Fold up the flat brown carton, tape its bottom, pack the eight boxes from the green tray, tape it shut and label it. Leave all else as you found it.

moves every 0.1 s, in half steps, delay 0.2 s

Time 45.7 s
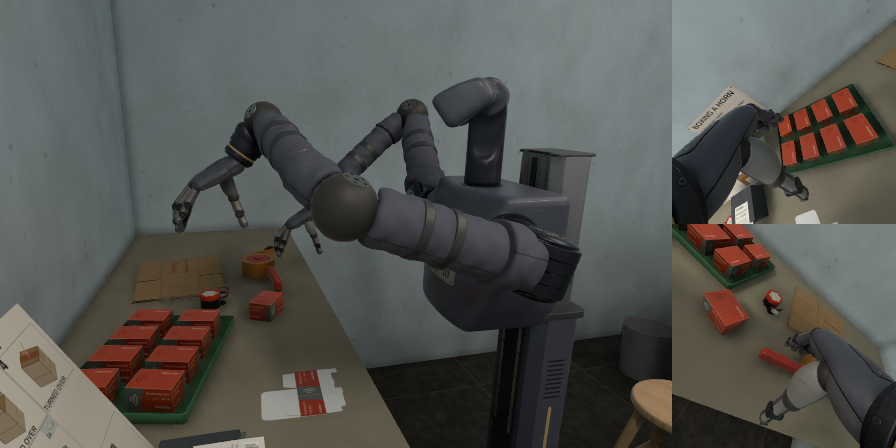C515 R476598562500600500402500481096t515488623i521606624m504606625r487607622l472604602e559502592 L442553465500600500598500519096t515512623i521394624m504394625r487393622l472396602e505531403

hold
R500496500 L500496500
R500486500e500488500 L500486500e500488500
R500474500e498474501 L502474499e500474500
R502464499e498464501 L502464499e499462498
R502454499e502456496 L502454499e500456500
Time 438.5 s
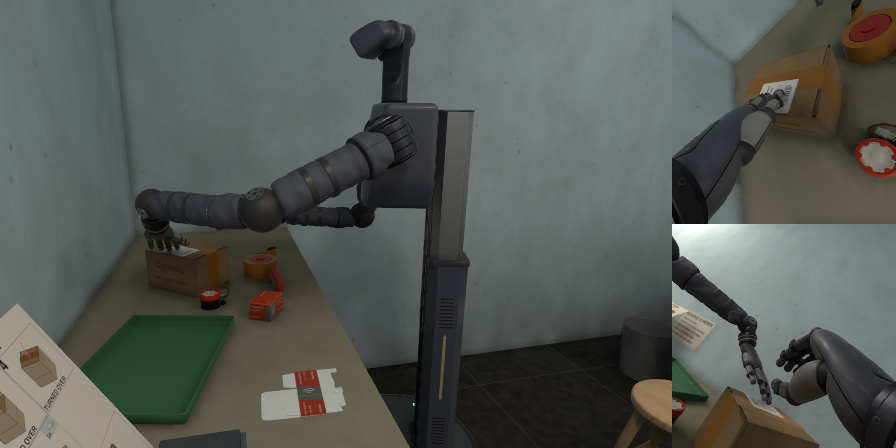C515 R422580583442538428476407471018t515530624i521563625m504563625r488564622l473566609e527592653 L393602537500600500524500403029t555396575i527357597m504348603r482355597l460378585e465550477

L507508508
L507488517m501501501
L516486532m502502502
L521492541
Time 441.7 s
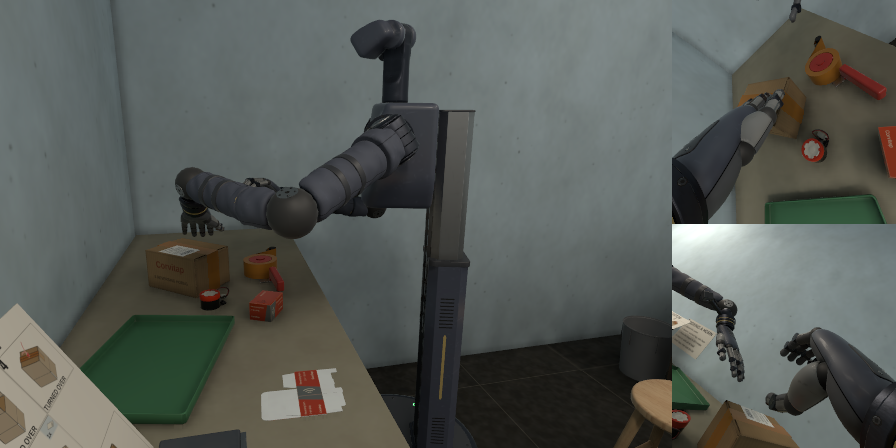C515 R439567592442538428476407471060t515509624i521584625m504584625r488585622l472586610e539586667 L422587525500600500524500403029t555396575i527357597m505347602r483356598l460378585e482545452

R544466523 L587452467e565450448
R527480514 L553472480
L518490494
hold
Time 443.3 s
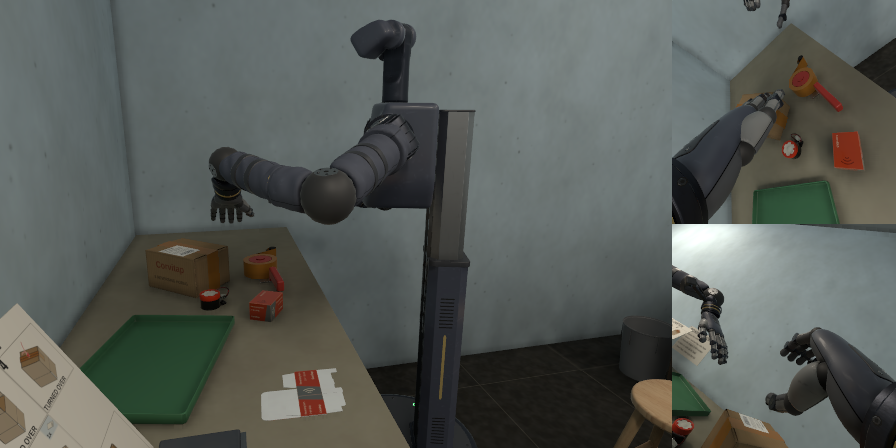C515 R449559597442538428476407471060t515509624i521584625m504584625r488585622l472587610e550580674 L441576518501600501524500403029t555396575i527357597m505347602r482356598l460378585e499534437

hold
hold
hold
hold
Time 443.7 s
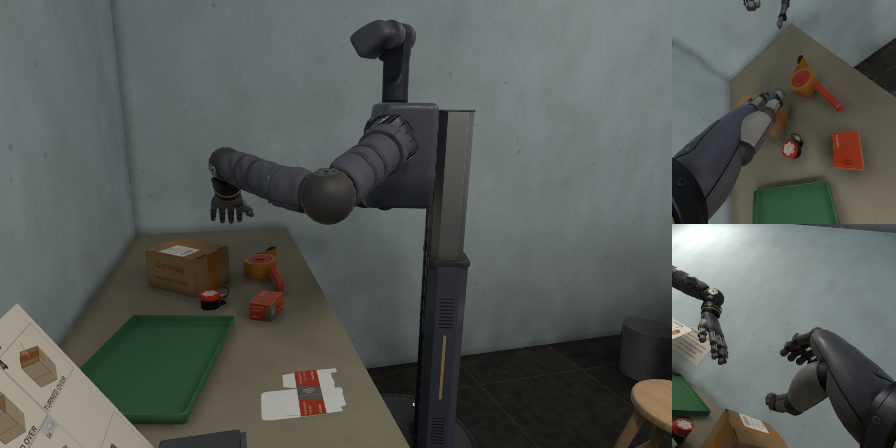C515 R449559597442538428476407471060t515509624i521584625m504584625r488585622l472587610e550580674 L441576518501600501524500403029t555396575i527357597m505347602r482356598l460378585e499534437

hold
hold
hold
hold
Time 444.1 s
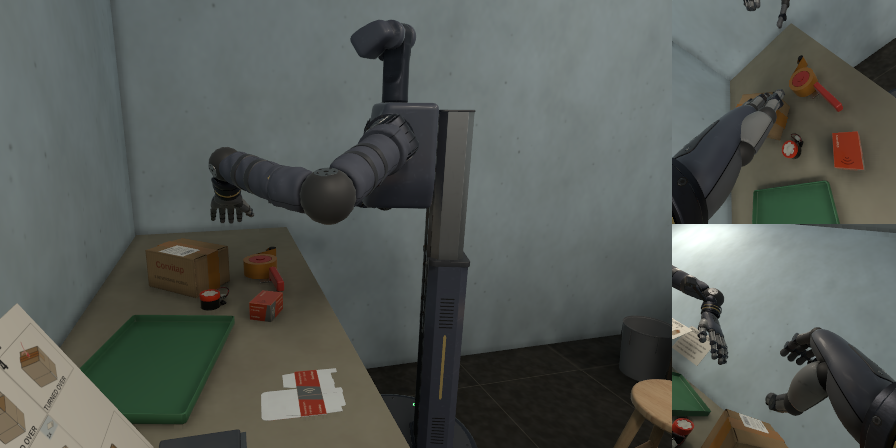C515 R449559597442538428476407471060t515509624i521584625m504584625r488585622l472587610e550580674 L441576518501600501524500403029t555396575i527357597m505347602r482356598l460378585e499534437

done
